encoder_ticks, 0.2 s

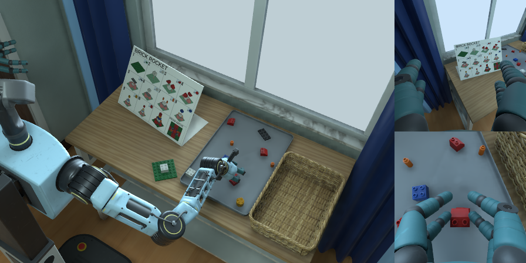R joints 12 62 -18 89 43 -48 120, 566 -498 79, 63 -17 -76, -25 -97 1, 21, tips 19 -19 131, 19 19 131, -19 21 132, -19 -22 132. L joints 1 42 69 144 98 -93 88, 346 339 462, 87 -40 -27, -43 -90 -6, 112, tips 19 66 131, 19 -66 131, -19 -66 131, -19 66 131. Torso joints 723. Base. Camera -340 -867 1467, 55 34 -76, 52 -85 0
2179,2758,1845,3064,2539,1496,3416,21,19,-19,131,19,19,131,-19,21,132,-19,-22,132,2063,2521,2829,3681,3167,995,3051,112,19,66,131,19,-66,131,-19,-66,131,-19,66,131,723,0,0,2048

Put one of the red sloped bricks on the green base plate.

2145,2700,1840,3222,2345,1341,3655,22,19,-19,131,19,19,131,-19,12,129,-19,-12,129,2063,2522,2829,3681,3167,995,3051,112,19,66,131,19,-66,131,-19,-66,131,-19,66,131,723,0,0,2048
